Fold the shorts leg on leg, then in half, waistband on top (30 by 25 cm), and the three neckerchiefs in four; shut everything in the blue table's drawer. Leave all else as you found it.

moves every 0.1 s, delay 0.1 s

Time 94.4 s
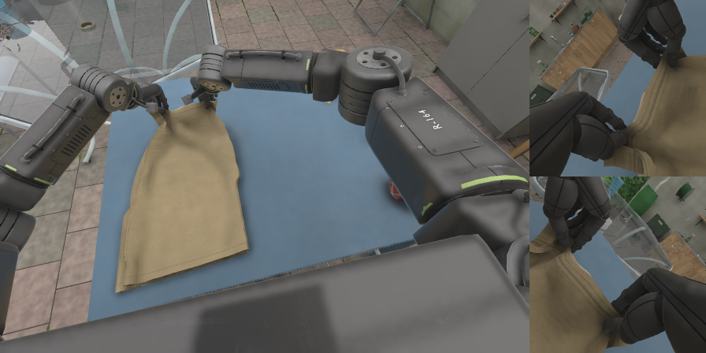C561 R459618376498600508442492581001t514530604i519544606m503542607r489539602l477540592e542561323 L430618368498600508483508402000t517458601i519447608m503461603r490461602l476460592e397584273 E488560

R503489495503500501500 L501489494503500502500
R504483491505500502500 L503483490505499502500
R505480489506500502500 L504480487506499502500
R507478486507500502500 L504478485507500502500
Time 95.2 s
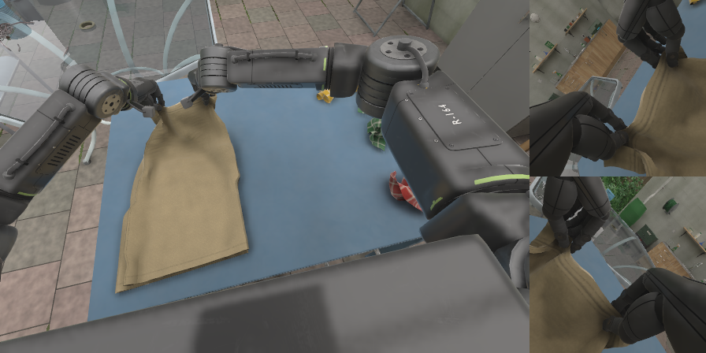C561 R461607370494598520443480579001t514530604i519544606m503542607r489539602l477540592e551558324 L432608361494598521483519403000t517458601i519447608m503462603r490461602l476460592e391584266 E488560

R509481478509500503500 L507481477509500503500
R508483478508500502500 L507484477508500503500
R508485480508500502500 L506486478507500502500
R507488482507500502500 L506488480506500502500e492497487
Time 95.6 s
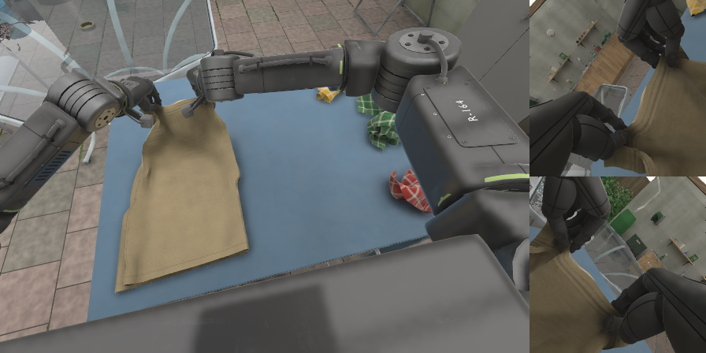C561 R463601363491595530443470577001t514530604i519544606m503543607r489539602l477540592e556556324 L434601355491595530482528406000t517458601i519447608m503462603r490461602l476460592e388584260 E488560

R506490485506500502500 L505490483506500502500
R505494489 Lt503470477
L502497494m501507496
hold
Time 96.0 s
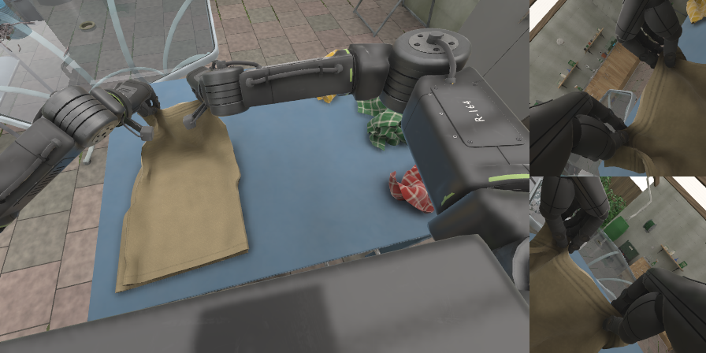C561 R464599359489593536444465575001t514530604i519544606m503543607r489539602l477540592e558556324 L435599350490593536481534408000t517458601i519447608m503462603r490461602l476460592e386584258 E488560

hold
Lm500508495
L500498498
B499500500
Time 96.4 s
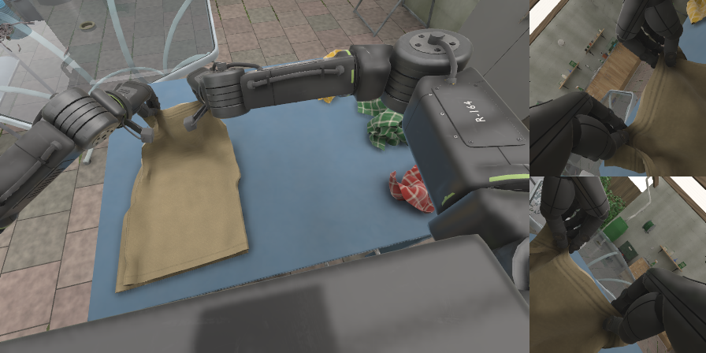C561 R464599358489593536444465575001t514530604i519544606m503543607r489539602l477540592e558556324 L435599350490593536481534408000t517458601i520447608m504462604r490461602l476460592e386584257 E488560

B492499500
B479498500
B465497500
B453496500
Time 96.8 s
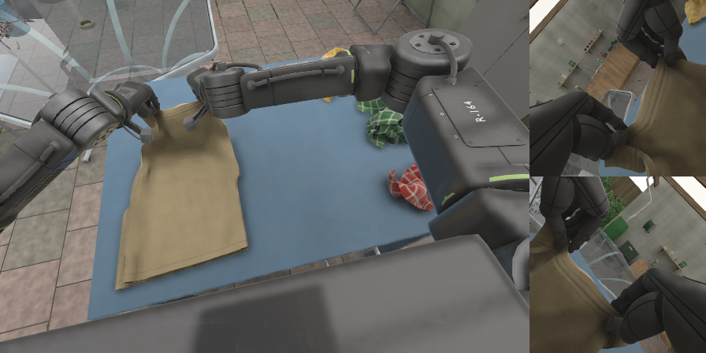C561 R465600357489593535444465575001t514530604i519544606m503543607r489539602l477540592e559556320 L435600349490593536481533408000t517458601i520447608m504462603r490461602l476460592e387584253 E488560

B444496500
B438495501
B437495501
B439495501
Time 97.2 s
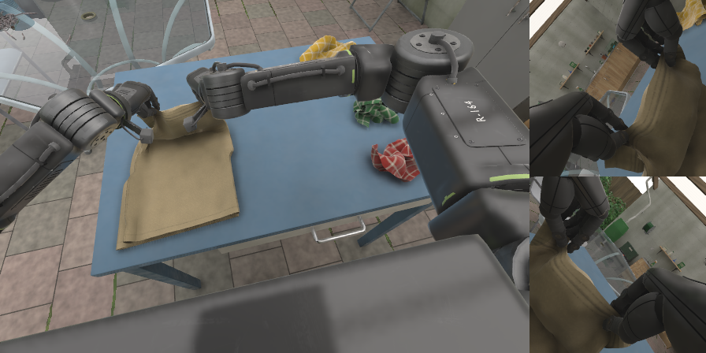C561 R464599358489593536444464575001t514530604i519544606m503543607r490539602l477540592e559556321 L435599349490593536481534408000t517458601i520447608m504462603r490461602l476460592e387584254 E488560

Ri495471483 B445495500
B453496500
B464497500
B477498500
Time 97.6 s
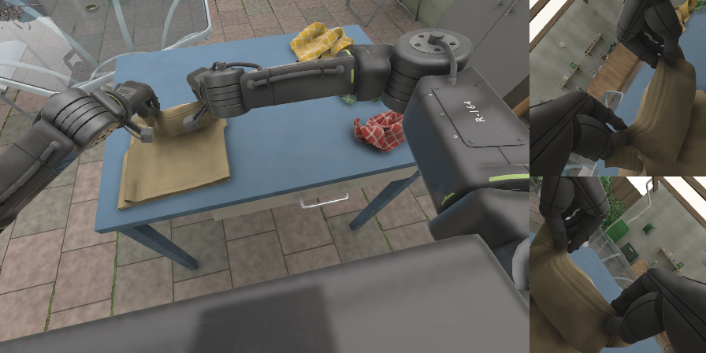C560 R464599359489593536444464575001t514530604i519544606m503543607r490539602l477540592e558556324 L435599350490593536481534408000t517458601i520447608m504462603r490461602l476460592e386584257 E488560

hold
hold
hold
hold
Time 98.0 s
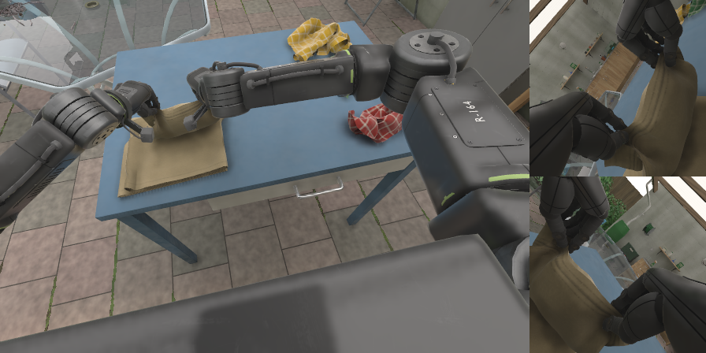C561 R464599359489593536444465575001t514530604i519544606m503543607r490539602l477540592e558556324 L435599350490593536481534408000t517458601i520447608m504462603r490461602l476460592e386584258 E488560

hold
hold
hold
hold
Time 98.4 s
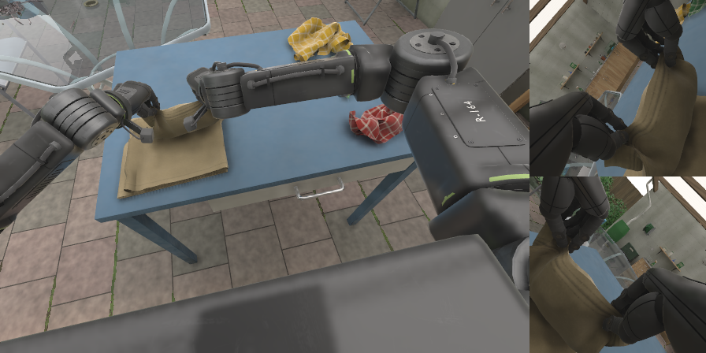C560 R464599358489593536444464575001t514530604i519544606m503543607r490539602l477540592e558556324 L435599350490593536481534408000t517458601i520447608m504462603r490461602l476460592e386584258 E488560

hold
hold
hold
R502501495502500501500 L502501495502500501500
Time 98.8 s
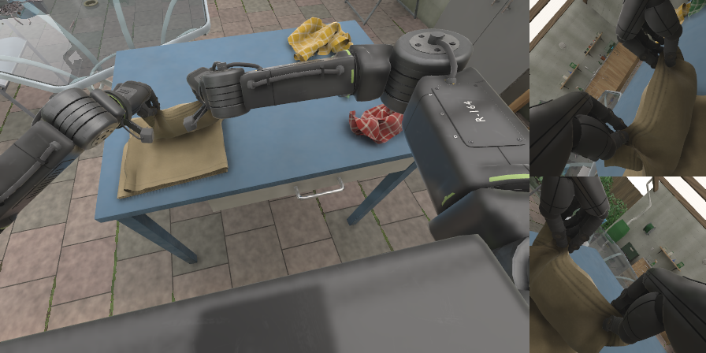C561 R464599358489593536444465575001t514530604i519544606m503543607r490539602l477540592e558556324 L435599350490593536481534408000t517458601i520447608m504462603r490461602l476460592e386584257 E488560

R504504492504500501500 L504504491504500501500
R505507487507500502500 L505506486507500502500
R507509484509500503500 L506508483509500503500
R507512482510500503500 L506511481510500504500
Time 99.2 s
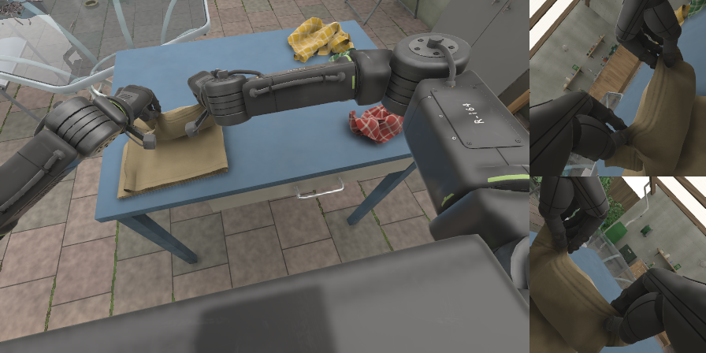C561 R465601356488591540444460573001t514530604i519544606m503543607r490539602l477540592e559559324 L436601347489591541481538410000t517458601i519447608m504462603r490461602l476460592e385586253 E488560

R508514482511501503500 L507514481511500504500
R507517482512501503500 L507517480511500504500
R508519481512501504500e501522495 L507518480512500504500
R507521481511500504500e501521495 L507520480511500503500
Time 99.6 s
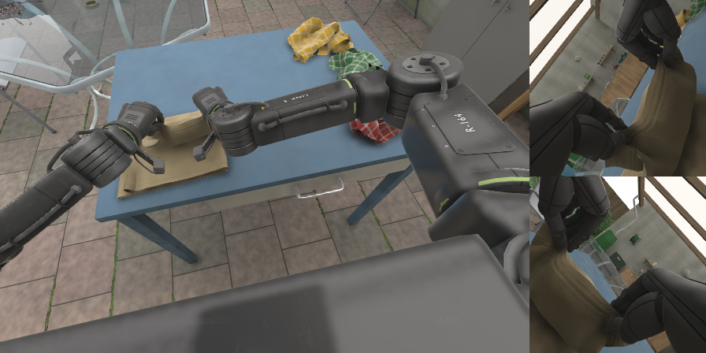C561 R467605351485584552447449568001t514530604i519544606m503543607r490539602l477540592e561566322 L438605341485584552479548415000t517458601i519447608m504463603r490461602l476460592e386591246 E488560

R507522482510500503500e501522494 L506522481510500503500
R506523484510500503500e502529491 L506524482510500503500
R506524484509500503500e504535487 L505525483509500503500
R506525486508500503500t505541473e506538484 L505525485508500503500
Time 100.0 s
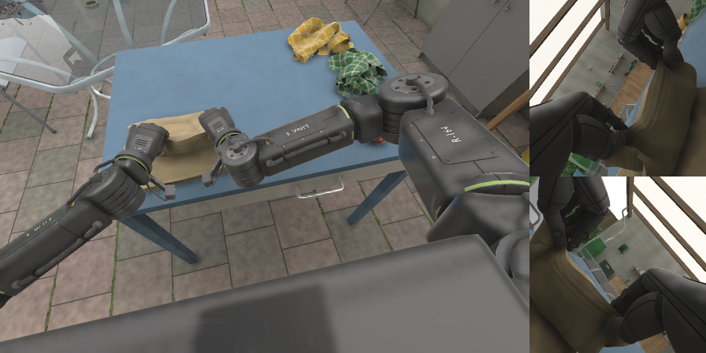C560 R469612346482577561449439561000t514530604i519544606m503543607r490539602l477540592e561575320 L440612336482577561477557421000t517458601i519447608m504463603r490461602l476460592e387596237 E488560

R505524488508500502500e506537483 L504524487507500502500
R505522491507500502500e505532484 L504522489507499502500
R504519493506500501500e504526486 L503519491505499502500
R503513495 L502512494504500501500
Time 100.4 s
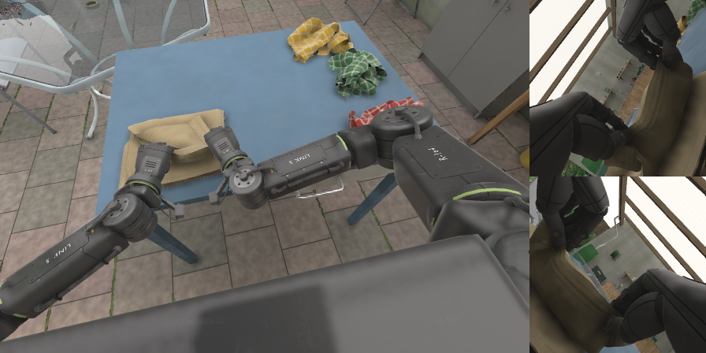C560 R470620342480571568450433555000t515531604i519544606m503543607r490539602l477540592e563586315 L441620332480571568476563426000t517457601i519447608m504463603r490461602l476460592e390601231 E488560

hold
hold
hold
hold
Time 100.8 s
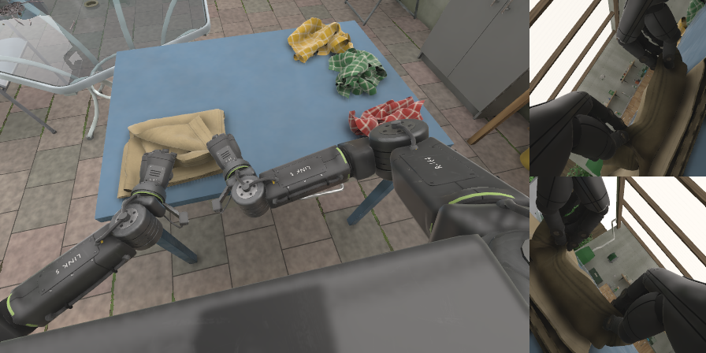C560 R470623341480569569451432554000t515531604i519545606m503543607r490539602l477540592e563588313 L441623331480569569475565428000t517457601i519447608m504463603r490461602l476460592e391602230 E488560

R501501500496501500500t505540474i495471483e502505497 L499501499496499499500t502470478i496533486
R501502500492502499500t503531483i497480490m501491493r499505501l499504500e503510493 L498502499492498497500t500480487i497526489m500500498r499495501l499496501
R501503500488503499500t499508497i499498498m501506499r499512501l498511501e504513491 L498503499490497495500t497503499i498509496m500488501r499485502l499488501
R501503500487503499500t498491500i499512499m501514498r500518500l500516500e504514490 L498503498489497495500t496520503i499495498m500483502r500484500l500481500
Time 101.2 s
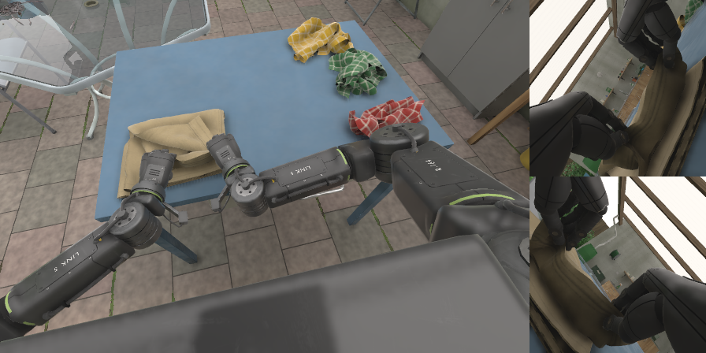C560 R470623341481574565451436559002t514532604i518547607m501545606r489544603l476544592e564591312 L441624331481574565478561424000t516458601i518446608m503460602r489455603l475455593e390601231 E488560

R502503499487503499500t498487501i499515499m503514499l500513500e503515489 L499503498489497495500t496524504i499493498m500484502l501485499
R501502498487503499500t498486501i499513498m502512498r501508499e501514490 L499502497488498495500t496524503i499493498m500483502r501493499l501492499
R501501498488504499500t499493500i500505499m501505499r500504500l501506499 L501501497488498494500t499509501i500497499m500492501r500495499l501496499
R501500497488504499500t500499500i500499500m500501500r500502500 L501500497489497494500t500501500i500501500m500498501
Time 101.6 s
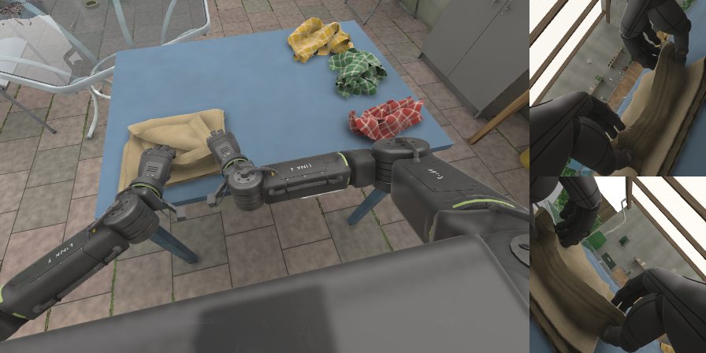C560 R470625340485583553453446570029t512519604i518561605m504560604r489558602l476558592e564595309 L440625330484583554484551416030t512483605i517440605m503440605r490443602l477441592e389599234 E488560

R502500496488504499500m499498501 L501499496489496495500r500498500
R502500495488504499500 L501499495489496495500i500501500m500501500
R502499495488504499500m500499500 L502499494489497495500
R502499494489504499500 L502499494490497495500
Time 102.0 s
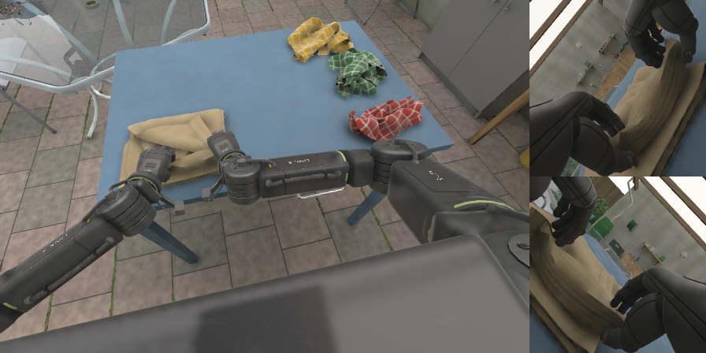C560 R471625339488590542456457579026t512520604i518559605m503558605r489559602l477561592e563595309 L440625328487590542490541409027t513480604i517442605m503441606r490441602l477439591e388598236 E488560

R502499496492503499500 L502499496493498497500
hold
hold
hold
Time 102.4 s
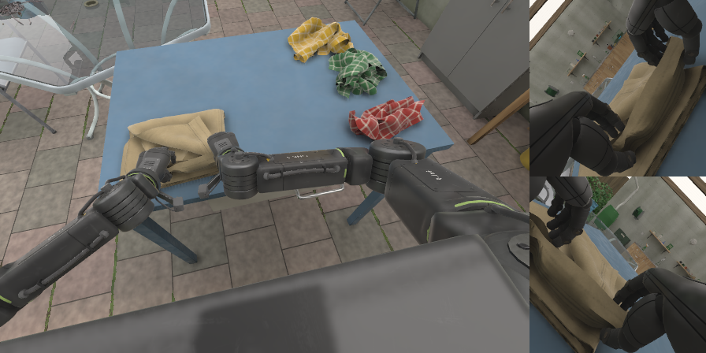C560 R471625338490593536458463583026t512520604i518559605m503558605r489559602l477561592e562595309 L441625327489593536493536407026t513480604i517442605m503441605r490441602l477439591e388598238 E488560

hold
hold
hold
R500500500
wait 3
R498498497498500500500e495524480 L501500498497500499500
R498498497496501499500e490545460 L501500497495499498500
R497497495494501499500e479561439 L501500496493499498500
